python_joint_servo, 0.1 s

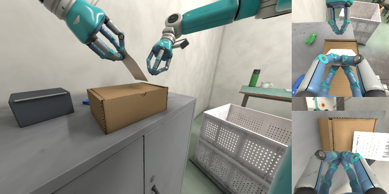R joints 92 92 -90 101 -41 71 153, 426 -332 1034, -3 57 -82, 71 59 38, 5, tips 0 -10 121, 6 0 123, 0 8 122, -7 0 122. L joints 90 16 -58 83 -88 52 -53, 423 -201 1084, 0 -80 -60, -70 -43 57, 2, tips 0 7 121, 8 0 121, 0 -8 121, -8 0 121. Torso joints 415. Base. Head -40 17. Camera 148 -60 1052, 73 -62 -30, -65 -76 0
right.servo_j([1.608, 1.603, -1.565, 1.767, -0.709, 1.238, 2.674])
right.gripper.move(0.005)
right.move_thumb(0.000, -0.010, 0.121)
right.move_index(0.006, 0.000, 0.123)
right.move_middle(0.000, 0.008, 0.122)
right.move_ring(-0.007, 0.000, 0.122)
left.servo_j([1.562, 0.281, -1.008, 1.454, -1.535, 0.908, -0.926])
left.gripper.move(0.002)
left.move_thumb(0.000, 0.007, 0.121)
left.move_index(0.008, 0.000, 0.121)
left.move_middle(0.000, -0.008, 0.121)
left.move_ring(-0.008, 0.000, 0.121)
torso.move(0.415)
base.move(0.000, 0.000, 0.000)
head.move(-0.701, 0.302)

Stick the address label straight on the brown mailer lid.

right.gripper.move(0.000)
right.move_thumb(0.000, -0.009, 0.121)
right.move_index(0.002, 0.000, 0.121)
right.move_middle(0.000, 0.005, 0.121)
right.move_ring(-0.004, 0.000, 0.121)
left.gripper.move(0.000)
left.move_thumb(0.000, 0.003, 0.119)
left.move_index(0.003, 0.000, 0.119)
left.move_middle(0.000, -0.006, 0.119)
left.move_ring(-0.005, 0.000, 0.119)
